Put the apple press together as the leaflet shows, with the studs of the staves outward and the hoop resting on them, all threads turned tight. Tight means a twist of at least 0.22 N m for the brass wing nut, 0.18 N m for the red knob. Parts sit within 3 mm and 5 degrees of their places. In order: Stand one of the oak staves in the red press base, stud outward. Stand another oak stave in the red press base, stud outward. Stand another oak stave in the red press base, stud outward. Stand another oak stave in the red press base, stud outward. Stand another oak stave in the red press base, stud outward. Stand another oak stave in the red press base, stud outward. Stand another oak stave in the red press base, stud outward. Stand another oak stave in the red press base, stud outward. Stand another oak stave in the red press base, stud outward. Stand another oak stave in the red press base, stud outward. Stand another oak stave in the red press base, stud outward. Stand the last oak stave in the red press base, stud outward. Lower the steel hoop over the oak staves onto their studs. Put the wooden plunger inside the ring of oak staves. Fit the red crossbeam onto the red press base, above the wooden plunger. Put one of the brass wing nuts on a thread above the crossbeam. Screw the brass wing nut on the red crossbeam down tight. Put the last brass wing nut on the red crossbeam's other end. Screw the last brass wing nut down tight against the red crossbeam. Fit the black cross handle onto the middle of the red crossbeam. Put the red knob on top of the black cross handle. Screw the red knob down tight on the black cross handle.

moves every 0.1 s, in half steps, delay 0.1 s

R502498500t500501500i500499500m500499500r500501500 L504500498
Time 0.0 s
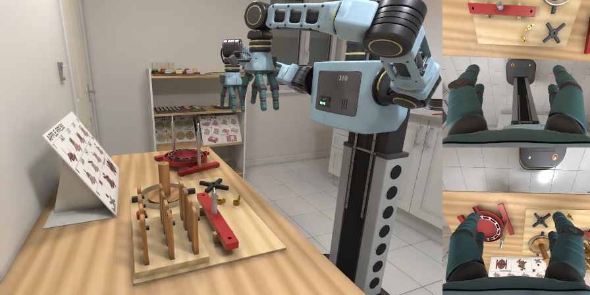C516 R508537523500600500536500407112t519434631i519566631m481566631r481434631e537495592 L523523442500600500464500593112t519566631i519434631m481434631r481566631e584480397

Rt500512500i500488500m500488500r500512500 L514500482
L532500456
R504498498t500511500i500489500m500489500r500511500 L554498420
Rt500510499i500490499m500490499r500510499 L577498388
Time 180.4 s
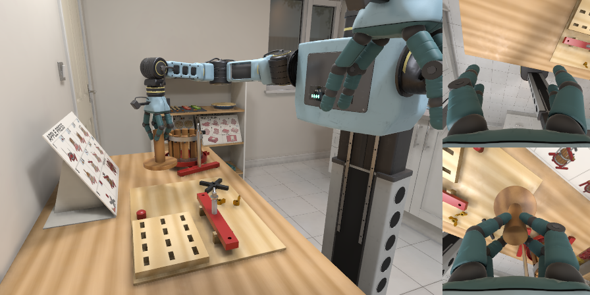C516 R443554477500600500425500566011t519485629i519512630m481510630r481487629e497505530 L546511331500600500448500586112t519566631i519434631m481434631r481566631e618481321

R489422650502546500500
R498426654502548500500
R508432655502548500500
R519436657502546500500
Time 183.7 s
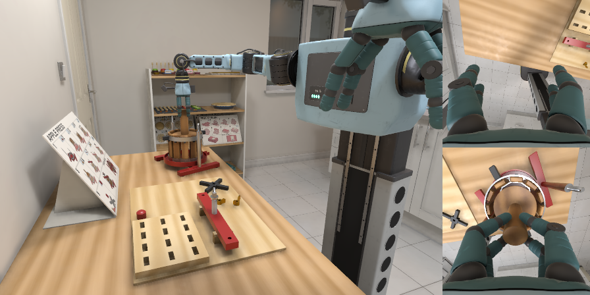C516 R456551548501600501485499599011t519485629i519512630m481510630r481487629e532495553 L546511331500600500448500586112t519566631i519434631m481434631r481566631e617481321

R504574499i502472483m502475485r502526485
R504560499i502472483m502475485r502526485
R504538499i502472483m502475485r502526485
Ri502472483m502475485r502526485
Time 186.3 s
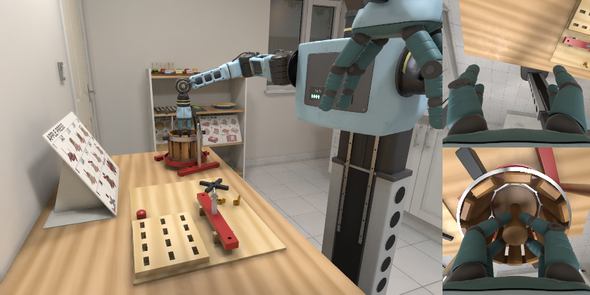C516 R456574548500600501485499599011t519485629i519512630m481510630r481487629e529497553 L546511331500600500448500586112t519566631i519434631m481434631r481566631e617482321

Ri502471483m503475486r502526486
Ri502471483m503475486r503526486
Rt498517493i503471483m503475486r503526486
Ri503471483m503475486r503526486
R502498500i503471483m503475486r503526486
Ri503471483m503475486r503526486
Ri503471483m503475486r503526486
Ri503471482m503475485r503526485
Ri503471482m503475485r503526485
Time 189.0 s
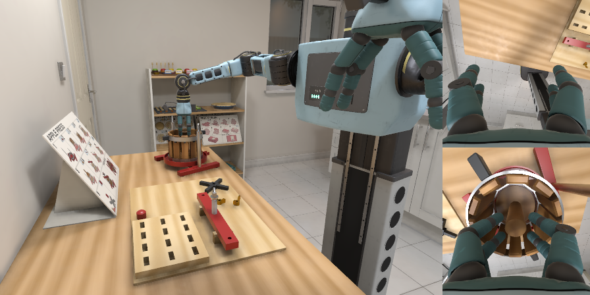C516 R456567547500600501486499599043t519470631i519529631m481529631r481471631e530496553 L546511331500600500448500586112t519566631i519434631m481434631r481566631e617482321

R529392402500532500500
R538416372500538498500e504500501
R544440353500544498500e489506498
R546460343500548498500
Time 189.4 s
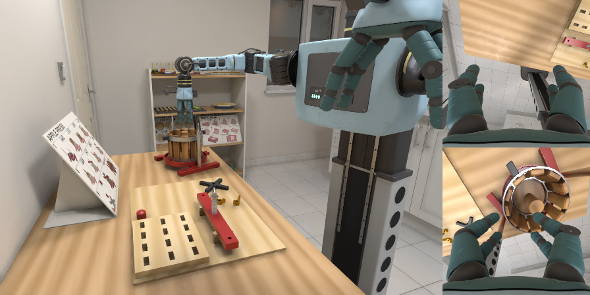C516 R460551532499600502503498600052t519466631i519534631m481534631r481466631e533494554 L546511331500600500448500586112t519566631i519434631m481434631r481566631e617482321

R549476338498552498500
R551486336498554498500
R551496334498556498500
R551502334498556498500
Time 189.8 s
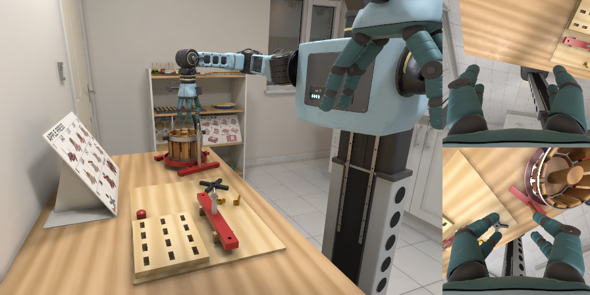C516 R467547507500600502530498595052t519466631i519534631m481534631r481466631e529495553 L546511331500600500448500586112t519566631i519434631m481434631r481566631e617481321

R551508334498558500500
R551512334498558500500
R551518334498558500500
R551524334496556501500
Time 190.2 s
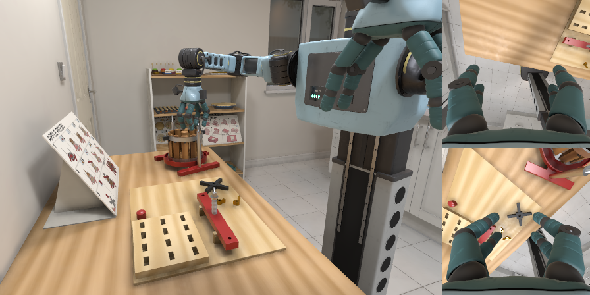C516 R474548481500600502558498582052t519466631i519534631m481534631r481466631e516498547 L546511331500600500448500586112t519566631i519434631m481434631r481566631e617481321

R551528336496556501500e391538400
R551534338496554501500e396534381
R551538338498552500500e404538369
R550546340498548500500e417542357
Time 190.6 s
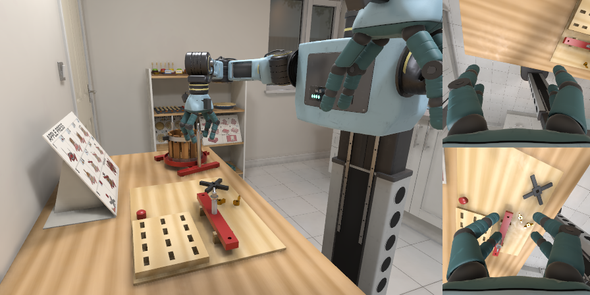C516 R481553456500600501579499561052t519466631i519534631m481534631r481466631e499504532 L546511331500600500448500586112t519566631i519434631m481434631r481566631e617482321

R548556345498546500500e432544355
R544572359498540500500
R538586385496534501500
R530582418496524501500
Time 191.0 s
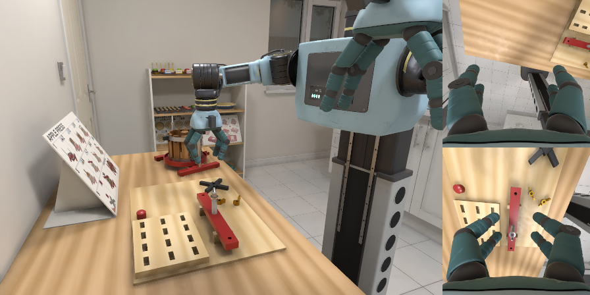C516 R488562432500600502592499540052t519466631i519534631m481534631r481466631e487510510 L546511331500600500448500586112t519566631i519434631m481434631r481566631e617481321

R519558454
hold
hold
R502504500498502500500
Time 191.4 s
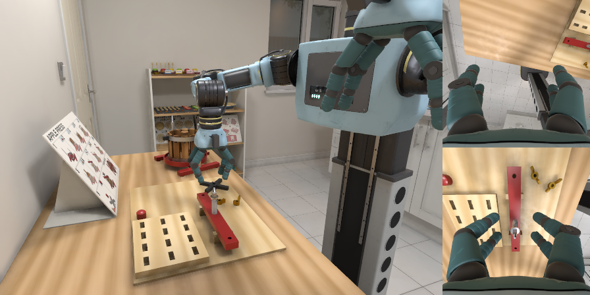C516 R490571424500600501595499532052t519466631i519534631m481534631r481466631e485515500 L546511331500600500448500586112t519566631i519434631m481434631r481566631e618481321

hold
hold
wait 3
R501500504
hold
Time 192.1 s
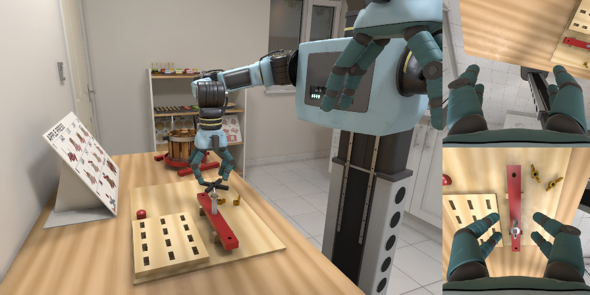C516 R490571424500600500595500532052t519466631i519534631m481534631r481466631e485516500 L546511331500600500448500586112t519566631i519434631m481434631r481566631e618481321

hold
hold
R498540500
R496582499500498500500
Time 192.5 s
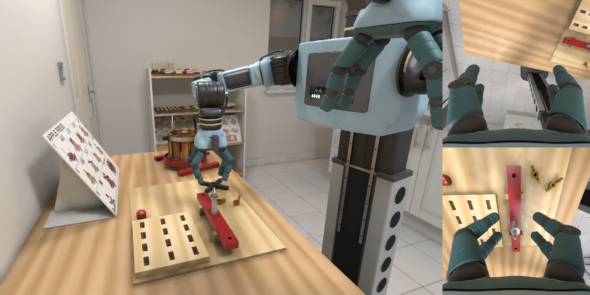C516 R490571424500600500595500532052t519466631i519534631m481534631r481466631e485516501 L546511331500600500448500586112t519566631i519434631m481434631r481566631e618481321

R498614498
R498620498
R500604502
R502578502t500505500i500495500m500495500r500505500
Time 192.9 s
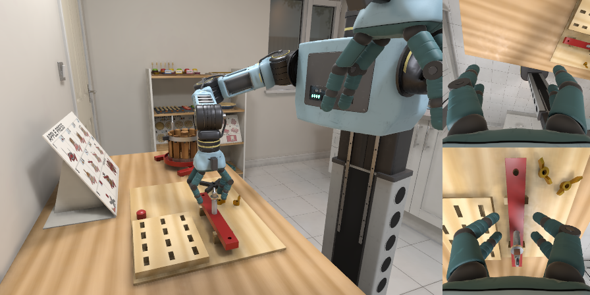C516 R490588424501600501595499532052t519466631i519534631m481534631r481466631e486521499 L546511331500600500448500586112t519566631i519434631m481434631r481566631e618481321

R503548504
Rt500505500i500495500
Rt500505500i500495500m500496500r500505500
Rt500505500i500495500m500496500r500505500
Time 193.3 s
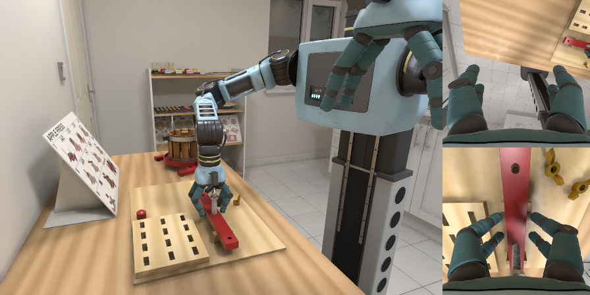C516 R490596424501600500595499533043t519471631i519530631m481530631r481470631e488525499 L546511331500600500448500586112t519566631i519434631m481434631r481566631e618481321

Rt500505500i500495500m500496500
Rt500505500i500495500m500496500r500505500
Rt500505500i500495500m500496500r500505500
Rt500505500i500495500m500496500
